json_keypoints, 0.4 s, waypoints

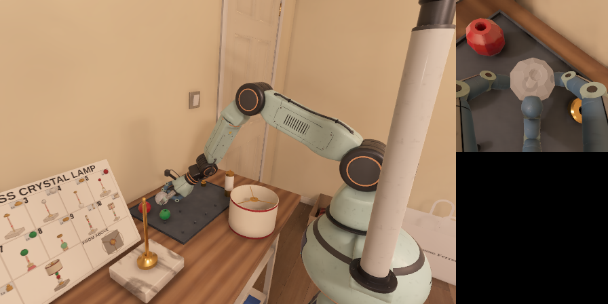R 686 53 18, 60 33 -73, 26 -94 -22, 48, tips 0 -38 136, 32 19 148, 18 -10 95. Base. Camera 13 726 612, 46 -81 -35, -86 -51 7
{"arm": {"points": [614.3, 12.9, 106.1, 677.1, 84.9, 25.9, 694.5, 20.8, 11.0], "thumb": [0.0, -38.3, 136.3], "index": [32.1, 19.1, 147.8], "middle": [17.8, -10.2, 94.7]}, "base": [0.0, 0.0, 0.000]}

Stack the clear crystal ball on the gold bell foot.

{"arm": {"points": [606.6, 18.7, 158.1, 671.0, 83.8, 76.2, 685.3, 34.5, 65.1], "thumb": [0.0, -37.1, 135.7], "index": [27.4, 13.3, 146.2], "middle": [17.9, -10.2, 94.3]}, "base": [-0.1, 0.1, 0.000]}
